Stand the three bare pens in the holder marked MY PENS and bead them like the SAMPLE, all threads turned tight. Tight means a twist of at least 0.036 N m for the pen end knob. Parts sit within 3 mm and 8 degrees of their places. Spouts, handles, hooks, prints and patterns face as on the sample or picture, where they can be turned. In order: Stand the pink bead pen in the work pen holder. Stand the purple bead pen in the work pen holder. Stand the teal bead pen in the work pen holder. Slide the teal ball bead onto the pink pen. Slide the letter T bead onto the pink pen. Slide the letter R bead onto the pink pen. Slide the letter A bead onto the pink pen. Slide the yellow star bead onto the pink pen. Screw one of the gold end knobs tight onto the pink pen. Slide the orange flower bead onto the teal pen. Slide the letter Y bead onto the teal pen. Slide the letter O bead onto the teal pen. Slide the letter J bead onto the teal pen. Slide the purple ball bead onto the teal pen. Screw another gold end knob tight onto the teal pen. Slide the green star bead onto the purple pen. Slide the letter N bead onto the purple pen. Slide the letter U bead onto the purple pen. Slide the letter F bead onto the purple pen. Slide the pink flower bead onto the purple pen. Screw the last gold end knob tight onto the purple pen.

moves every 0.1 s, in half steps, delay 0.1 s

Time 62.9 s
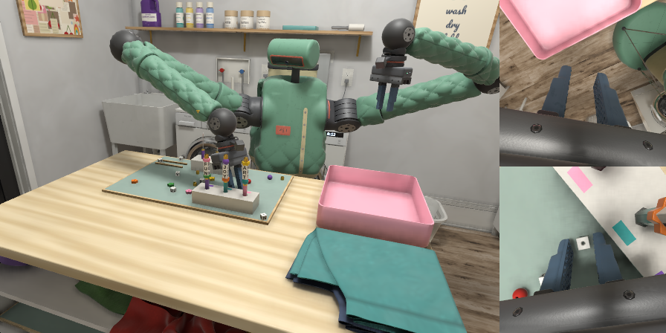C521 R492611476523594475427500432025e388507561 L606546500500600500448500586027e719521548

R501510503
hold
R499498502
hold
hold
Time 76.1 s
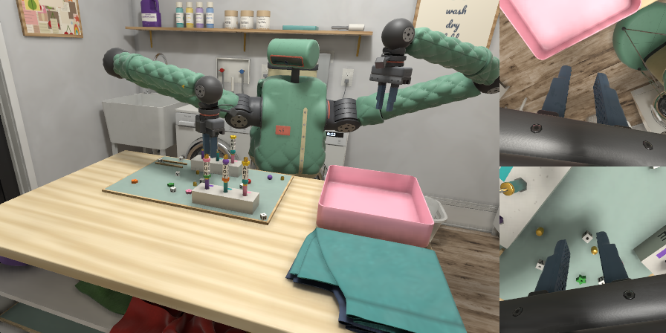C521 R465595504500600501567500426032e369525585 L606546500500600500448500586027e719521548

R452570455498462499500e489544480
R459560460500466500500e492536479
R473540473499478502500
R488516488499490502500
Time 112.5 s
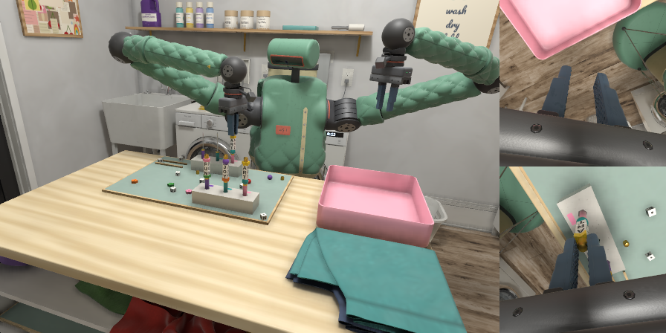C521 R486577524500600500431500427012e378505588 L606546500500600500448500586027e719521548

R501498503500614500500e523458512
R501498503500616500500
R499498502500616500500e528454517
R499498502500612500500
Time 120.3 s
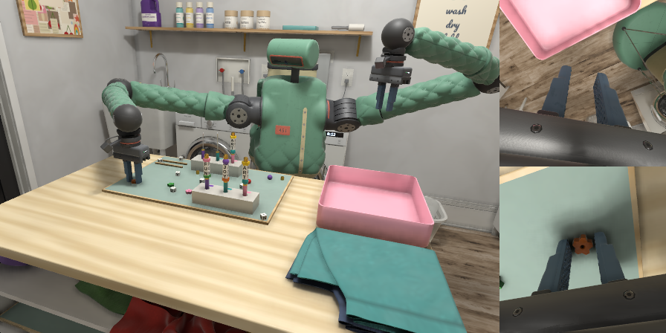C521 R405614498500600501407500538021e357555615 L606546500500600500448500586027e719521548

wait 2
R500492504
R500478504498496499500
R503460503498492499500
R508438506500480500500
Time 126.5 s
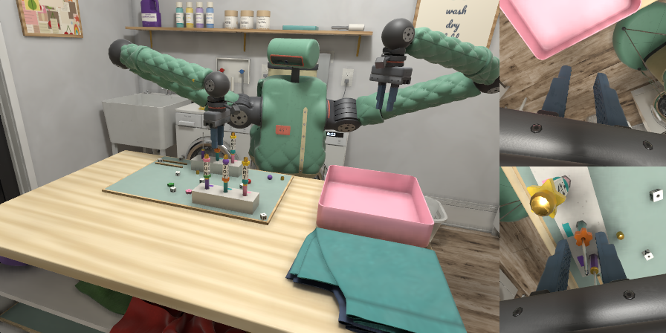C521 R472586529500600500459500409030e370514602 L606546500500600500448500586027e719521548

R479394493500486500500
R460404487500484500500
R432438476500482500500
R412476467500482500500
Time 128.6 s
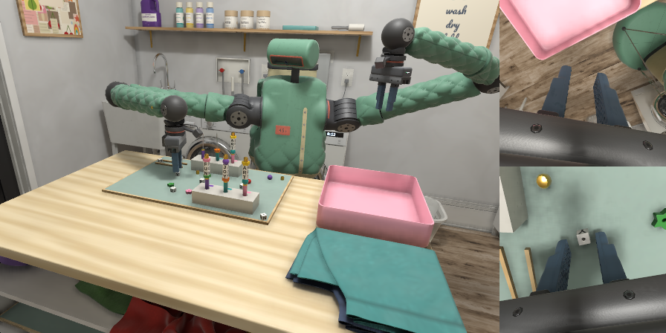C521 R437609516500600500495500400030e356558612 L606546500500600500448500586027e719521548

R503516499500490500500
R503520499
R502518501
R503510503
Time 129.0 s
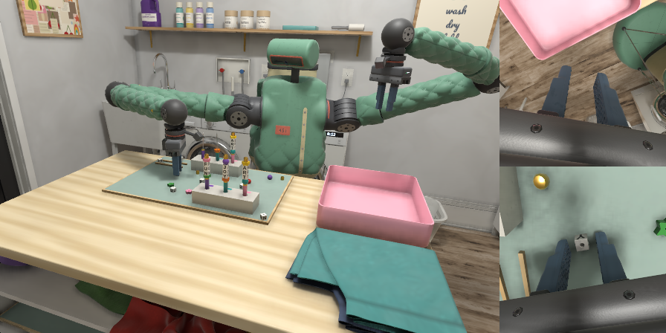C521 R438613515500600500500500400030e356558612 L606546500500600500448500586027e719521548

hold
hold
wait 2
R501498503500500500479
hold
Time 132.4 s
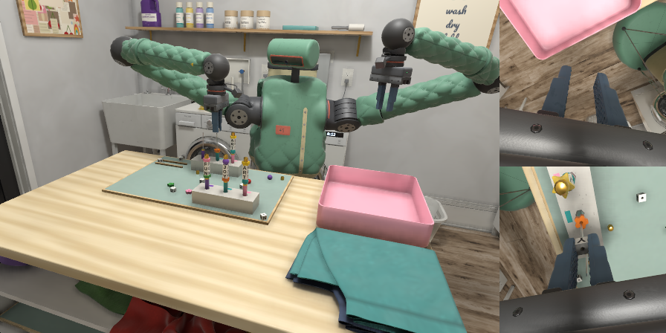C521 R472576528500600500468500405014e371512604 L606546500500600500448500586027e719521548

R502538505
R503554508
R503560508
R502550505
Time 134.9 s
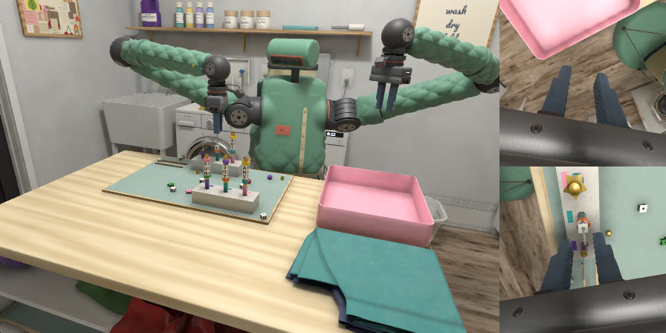C521 R474571527501600500488500401025e372510602 L606546501500600500448500586027e719521548

R535444450500462500500e543444449
R543476438500462500500e548448427
R550502426500462500500e553452412
R554524419500462500500e556460398
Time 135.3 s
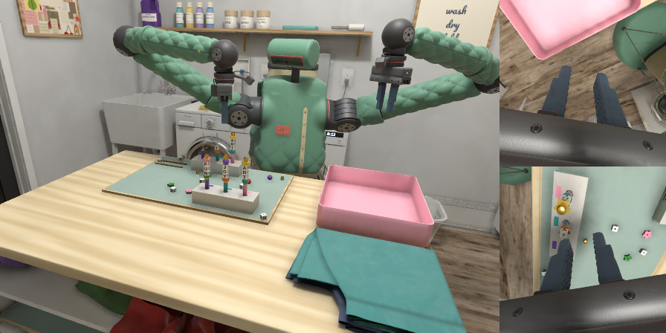C521 R482565515500600500515500401025e381499590 L606546500500600500448500586027e719521548

R553544421498464499500e555474396
R550562426498464499500e549490395
R544576436498464499500e543504399
R533588451498464499500e533520407
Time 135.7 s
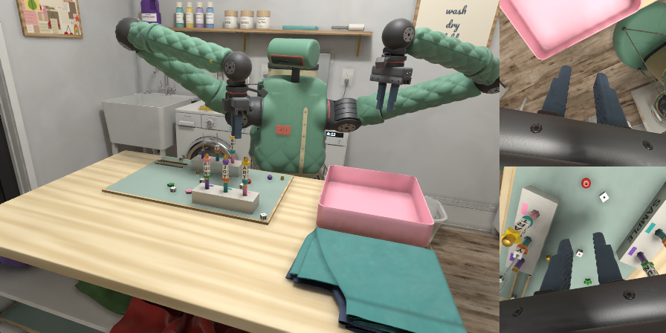C521 R492577499500600501540501408025e391496570 L606547500500600500448500586027e719521548

R523596464498466499500e523528418
R514604478498468499500e516536426
R508606488498470499500e512542433
R502592495498474499500e507540446
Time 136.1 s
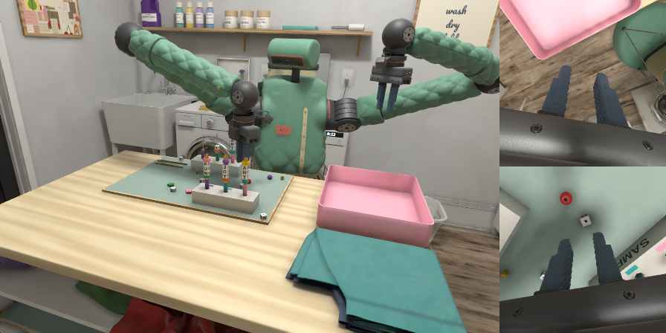C521 R496598493500600500560500420025e394502556 L606546500500600500448500586027e719521548

R500570500498480499500e507532459
R501542503500488500500e501522472
R500516504e503512484
hold
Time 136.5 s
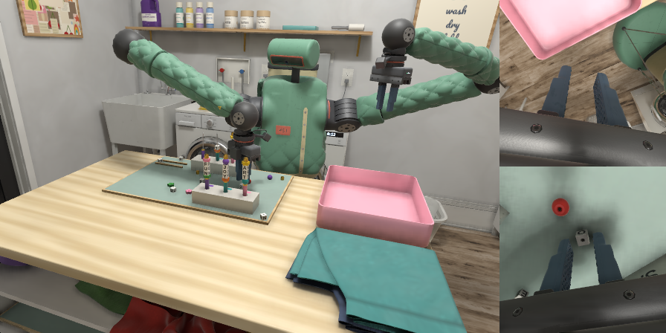C521 R496609493500600501568500426025e395506551 L606546500500600500448500586027e719521548

R499496502498500499500
hold
hold
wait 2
R497498501
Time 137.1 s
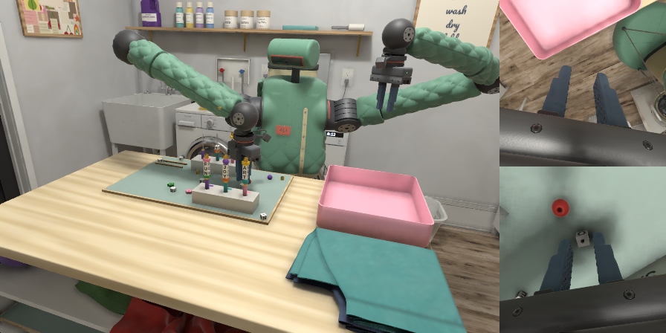C521 R496608493500600500568500426025e394506552 L606546500500600500448500586027e719521548

hold
R497498501
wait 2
R499508502500502500500
R499518502500504500500
R499522502500504500500
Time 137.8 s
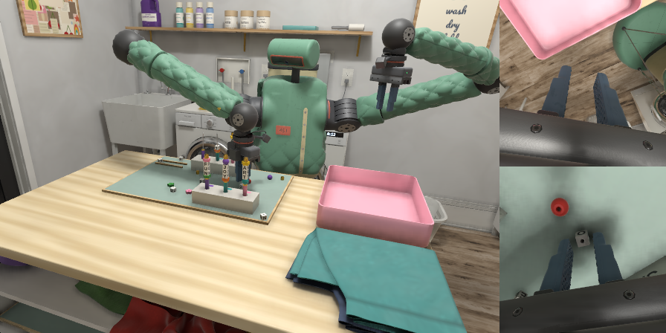C521 R496610493500600500567500425025e395507551 L606546500500600500448500586027e719521548

R499518502
R499510502
hold
R499498502
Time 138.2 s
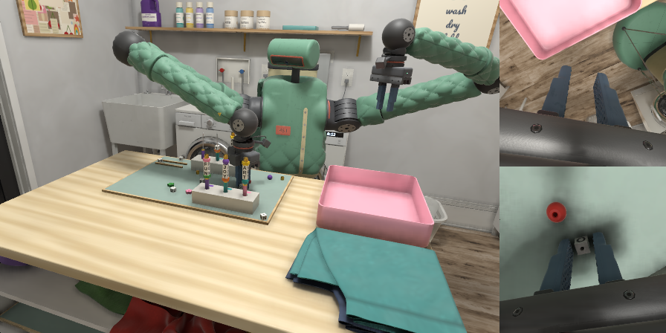C521 R496613493500600500566500425025e395508550 L606546500500600500448500586027e719521548

hold
R499498502500500500485
hold
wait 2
R499494502
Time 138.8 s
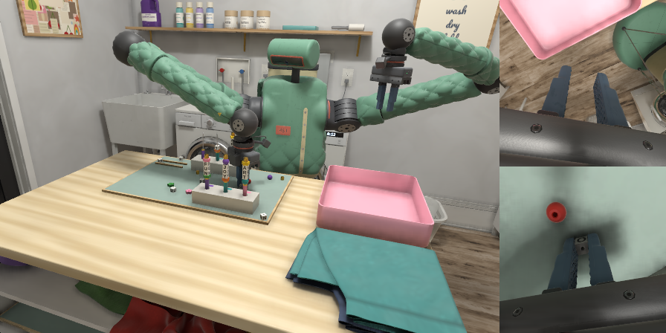C521 R496613493500600500566500425014e395508550 L606546500500600500448500586027e719521548

R499478502500498500500
R498456505500496500496
R490428517500490500504
R479408532500484500500
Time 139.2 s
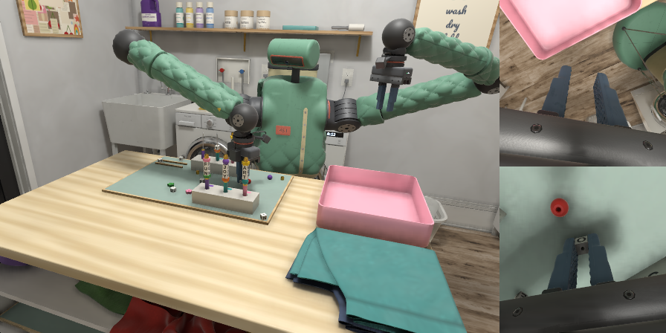C521 R495606494500600500568500427014e394505554 L606547500500600500448500586027e719521548

R467404549500478500500
R460412561500474500500e450514572
R455424567500472500500e445526574
R450426572502470501500e445532578
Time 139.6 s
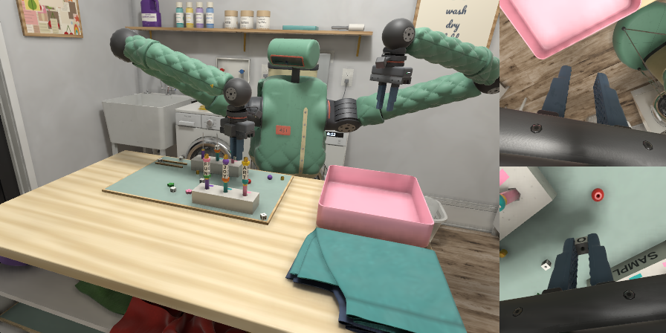C521 R488588505501600499580499440014e383507571 L606546501500600500448500586027e719521548

R450432578502470501500e447538579
R449434580502470501500
R450442578502472501500
R455452572502472501500
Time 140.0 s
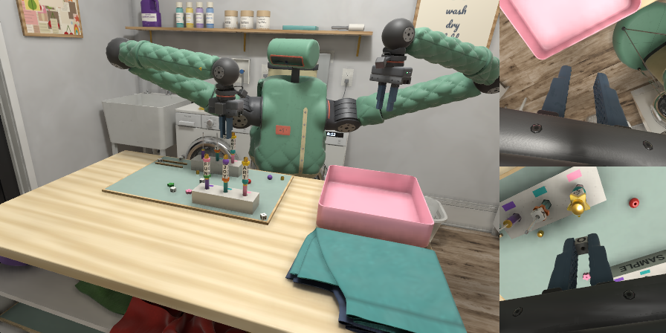C521 R478575520501600500591499458014e372516589 L606546500500600500448500586027e719521548

R463474558500480500500
R474492543500488500500
R487500525
R496500509501498503500
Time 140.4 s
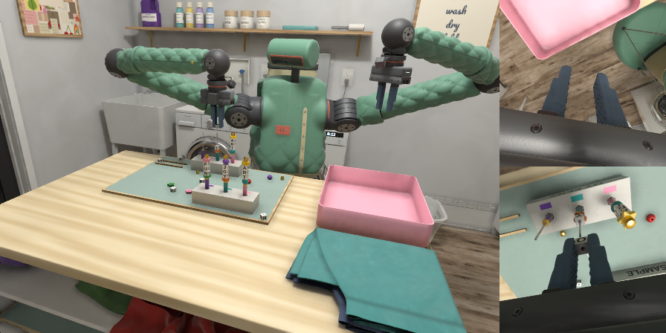C521 R472572529501600500595499468014e366524598 L606546500500600500448500586027e719521548

hold
hold
hold
R501496503
R501496503
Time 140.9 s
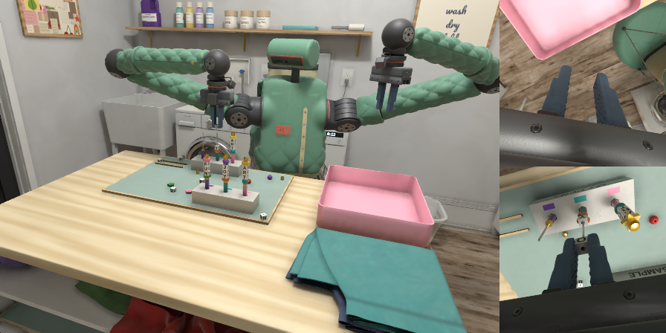C521 R472572529500600500595500468014e367524598 L606546500500600500448500586027e719521548

R503496503
R503496503
hold
hold
R500508500
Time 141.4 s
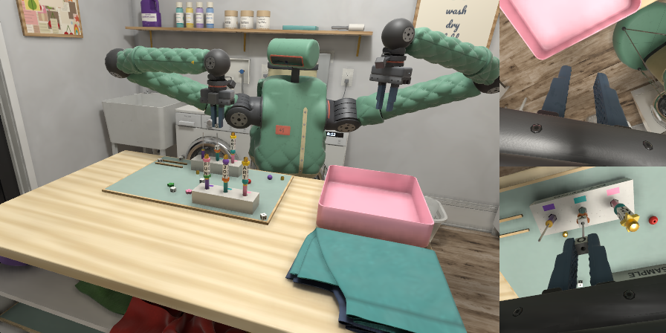C521 R472572529500600500595500468014e367524598 L606546500500600500448500586027e719521548

R499520497
R499522497
R500518500
R501520503
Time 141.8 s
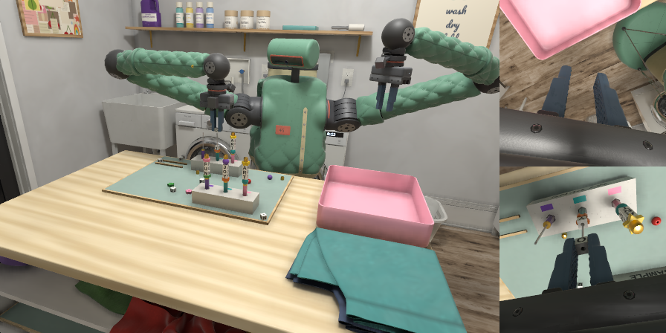C521 R472576529500600500595500468014e366525597 L606546500500600500448500586027e719521548

R503526503e497512488
R502538505e496520485
R501548507e495520487
R501544507
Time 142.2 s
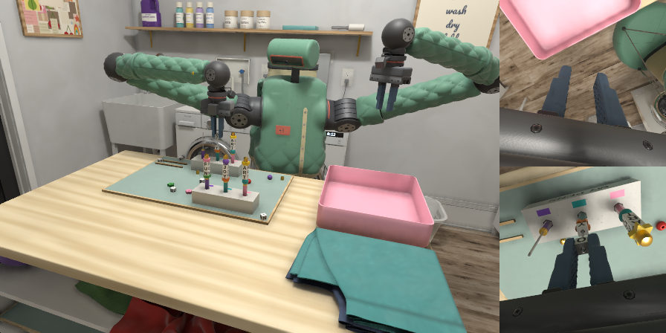C521 R472584529500600500595500468014e365529596 L606546500500600500448500586027e719521548

R502528505
R501510503
R502502501
hold
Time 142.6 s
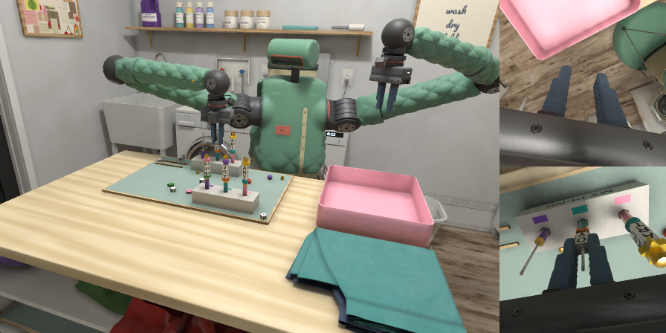C521 R472588530500600500595500468014e365530595 L606546500500600500448500586027e719521548

hold
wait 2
R501498503500500500511
hold
hold
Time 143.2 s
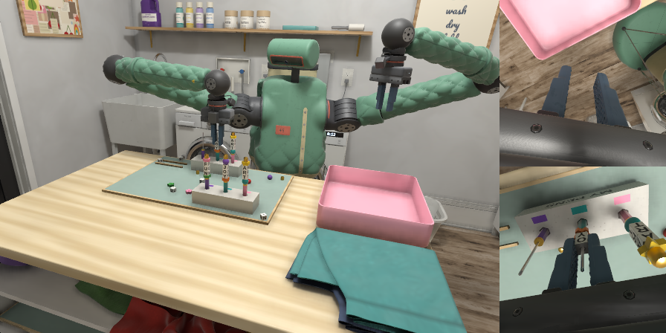C521 R472588530500600500595500468025e365530595 L606546500500600500448500586027e719521548

hold
R501490503500502500500
R499478502499506502500
R499464502500514504500
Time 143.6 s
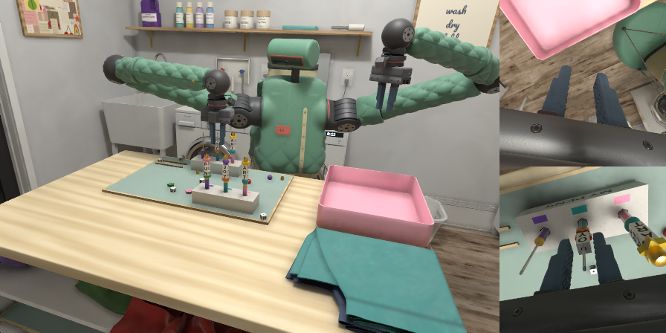C521 R472586529500600500594500466025e365529595 L606546500500600500448500586027e719521548

R499450502501526507500
R501442503500534509500
R500440504502538510500
R496442505502538510500e520458494
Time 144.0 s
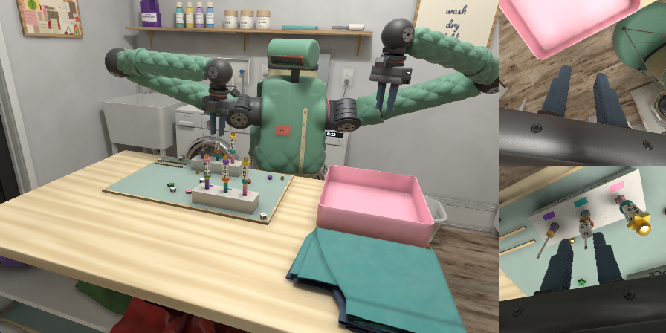C521 R472576530494600502584506447025e368520596 L606546500500600500448500586027e719521548

R489444504502540510500
R483452508502538510500
R475462511502536510500
R468476512501536512500
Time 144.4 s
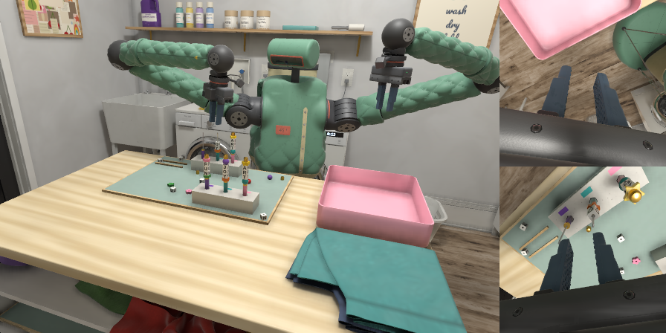C521 R469566531488599506566512426025e370515598 L606546500500600500448500586027e719521548

R466488511501536512500
R464496512502538510500
R456500515502538510500
R448504518501538512500e482534516
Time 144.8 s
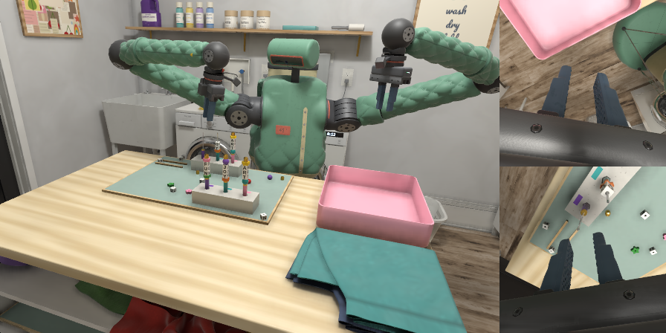C521 R461565533484598511543517412025e369517603 L606546500500600500448500586027e719521548

R445506519501538512500e482534520
R444508517501538512500e490514533
R446506518501538512500e500490544
R447506520501538512500e505482548
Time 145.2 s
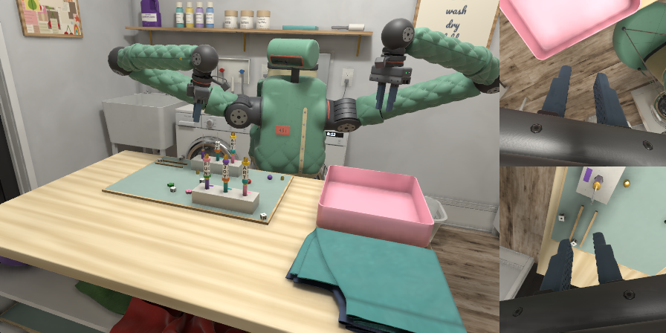C521 R449567536480596517517521404025e366522610 L606546500500600500448500586027e719521548

R447506520502538510500e508476552
R446506518502538510500e512468551
R446504518501538512500e522454554
R446504518501538512500e532438556
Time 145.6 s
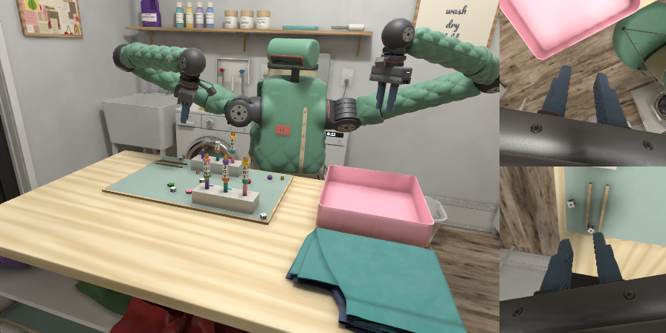C521 R438569540479595524489522403025e368517622 L606546500500600500448500586027e719521548

R448504518501538512500e543422556
R448504518501538512500e555406553
R450506519501538512500e569396546
R448506518501538512500e565410536
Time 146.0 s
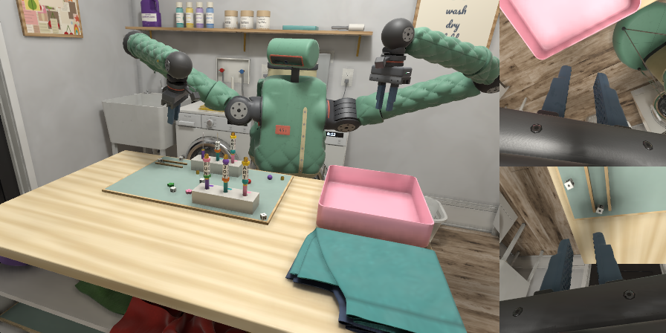C521 R427571543480593532461522411025e378500636 L606546500500600500448500586027e719521548

R451506517501538512500e543446521
R456508515501538512500e523470508
R461512513501538512500e516478498
R468520512501536512500e513480490
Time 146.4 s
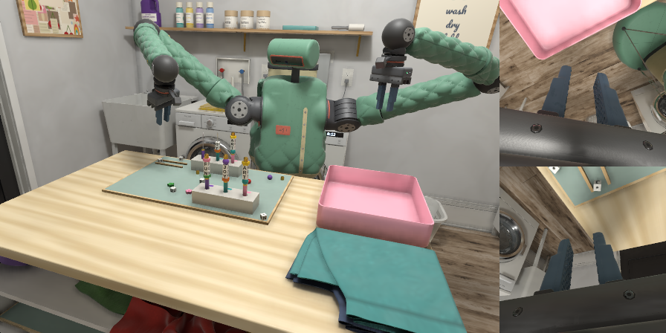C521 R417573546482591538436519425025e385492640 L606546500500600500448500586027e719521548

R475530513502536510500e511482485
R483538510502536510500
R488546508501538512500e499496469
R496550505501538512500e485512465
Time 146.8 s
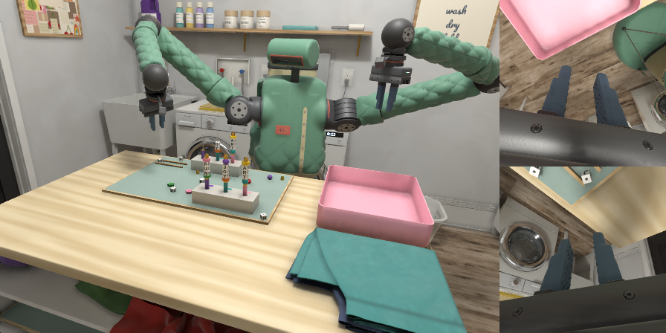C521 R413581548486589544418515445025e387489638 L606546500500600500448500586027e719521548

R500554504500540511500
R503554503500538509500
R505554504502538510500
R505552502501538512500
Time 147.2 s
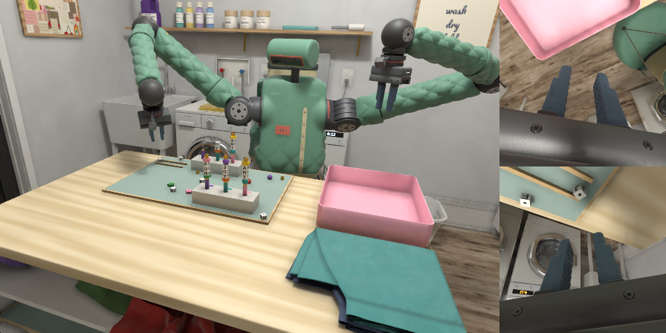C521 R413593548493588548405509469025e385490632 L606546500500600500448500586027e719521548

R505554502501538512500
R504552502500536509500
R503550503500536509500e497502457
R503536503501528507500
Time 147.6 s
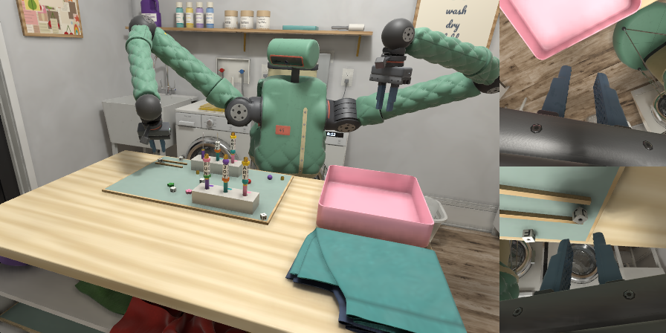C521 R413605548499587550400502496025e384490625 L606546500500600500448500586027e719521548

R503516503500514504500
hold
hold
R502496501
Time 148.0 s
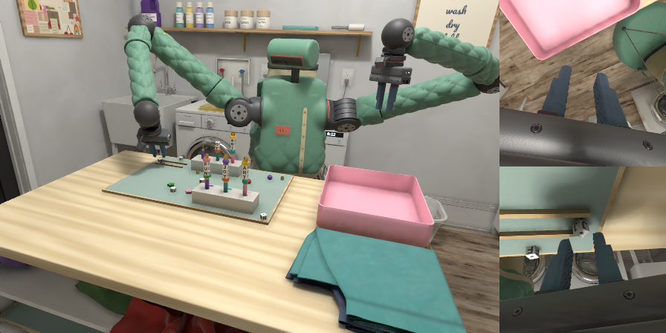C521 R413607549501586550400500502025e385490623 L606546500500600500448500586027e719521548

hold
hold
R503498499
hold
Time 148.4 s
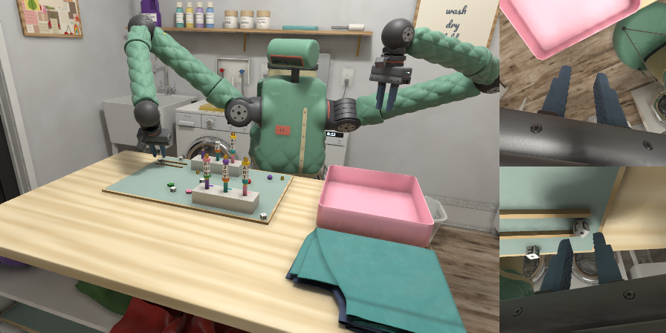C521 R414607548501586550400500502025e384490623 L606546500500600500448500586027e719521548

hold
hold
R501508503
R499520502500498500500
R499524502
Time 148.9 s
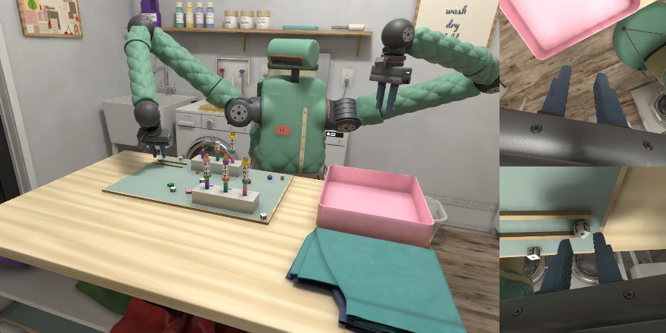C521 R414609548501587550400500502025e383491621 L606546500500600500448500586027e719521548

R501518503
R501508503
hold
hold
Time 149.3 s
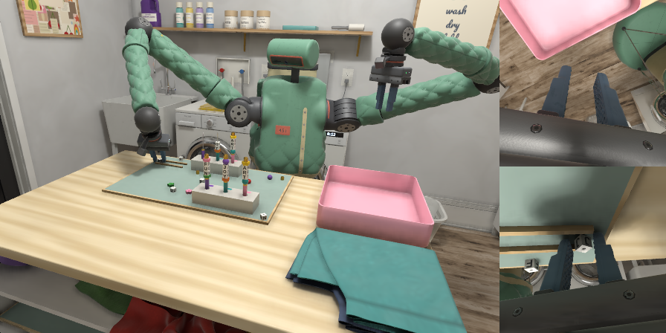C521 R413612548501586550400500501025e382493620 L606546500500600500448500586027e719521548

hold
R502498501
hold
R501498503498500499489
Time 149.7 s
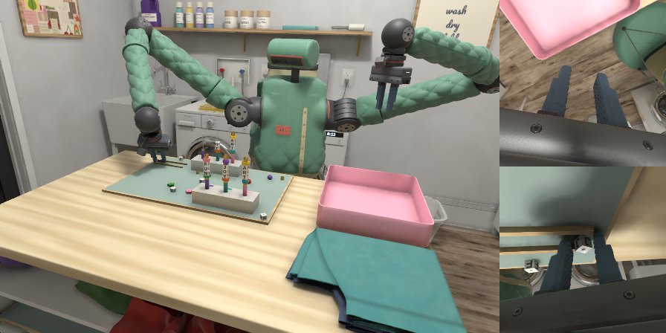C521 R413612548501586550400500501025e382493620 L606546500500600500448500586027e719521548

hold
hold
hold
hold
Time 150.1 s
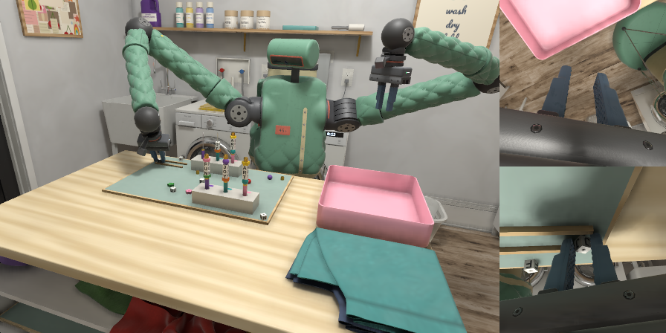C521 R413612548501587550400500501019e382493621 L606546500500600500448500586027e719521548

hold
R502486501
R504468502500498500500
R512442499499494502500e518476504
R527418494501492503500e527466503
R548410486500490500500e529464493
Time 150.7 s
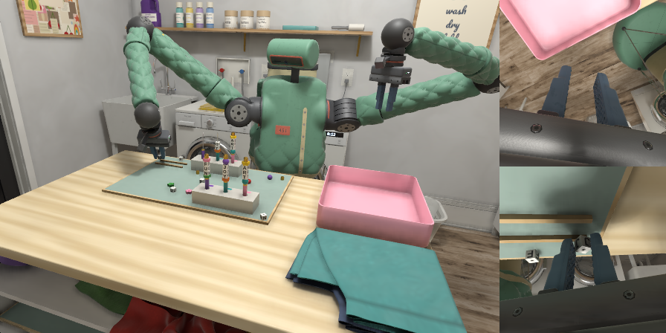C521 R415605548499587549400500498019e386488624 L606546500500600500448500586027e719521548

R564414478501486498500
R575424474501482498500e504494467
R583430471500480500500e492510455
R585438472500482500500e505496445
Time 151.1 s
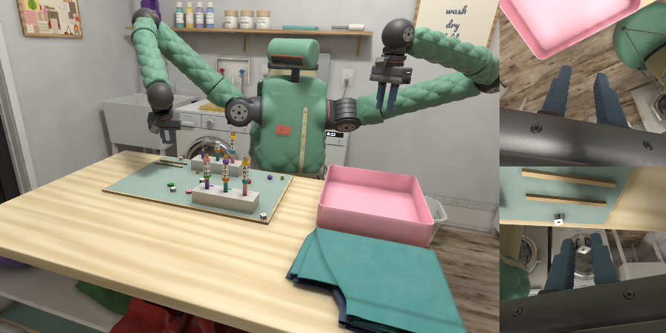C521 R428588543494587549401500487019e388485620 L606547500500600500448500586027e719521548

R588442469501484498500e523478434
R593444469501486498500e515490428
R593444469500486500500e519488428
R593444469500484500500e522488422
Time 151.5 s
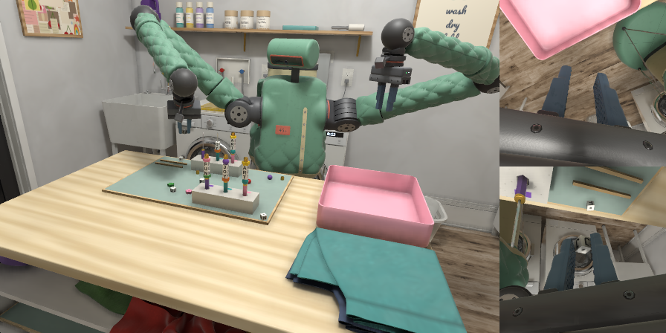C521 R446576536488587548403500476019e392482608 L606546500500600500448500586027e719521548

R591448468501482498500e528484418
R593458467501482498500e526492407
R594474465501482498500e529498397
R580500472501484498500e513518396
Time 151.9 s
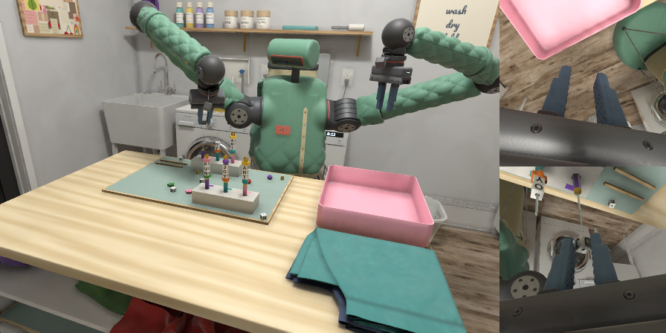C521 R465567529481586547407499464019e398479592 L606546500500600500448500586027e719521548

R552526482499486497500e504526412
R523534493498492499500e501520444
R504520500
R499506502
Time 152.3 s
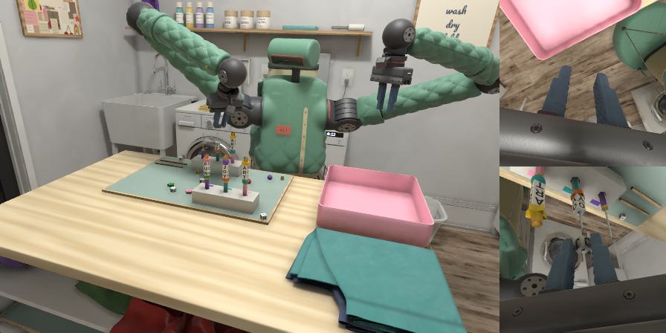C521 R474571525477587545410500456019e398483582 L606547500500600500448500586027e719521548

R499498502
hold
hold
hold
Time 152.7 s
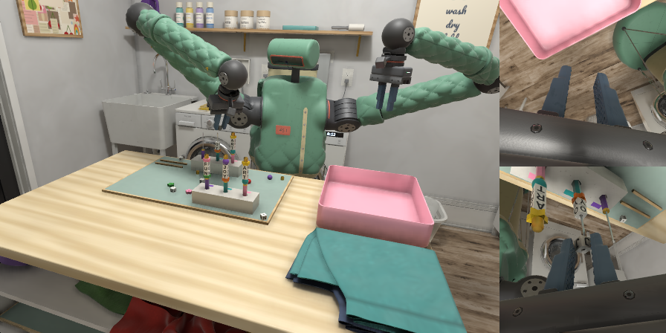C521 R474571525478587545410500456019e398483581 L606546500500600500448500586027e719521548

R497500503
hold
hold
hold
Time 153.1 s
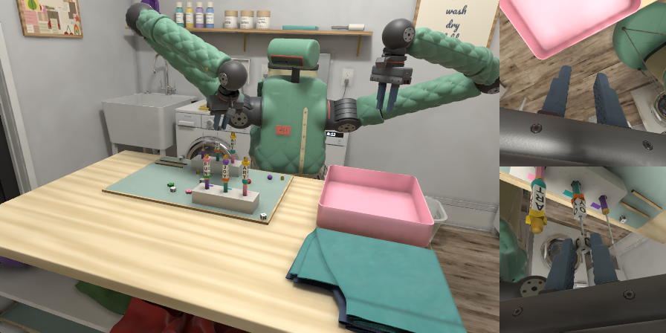C521 R474572525478587545410500456019e398483582 L606546500500600500448500586027e719521548

R494506513
R488514523
R488518521
R492518512
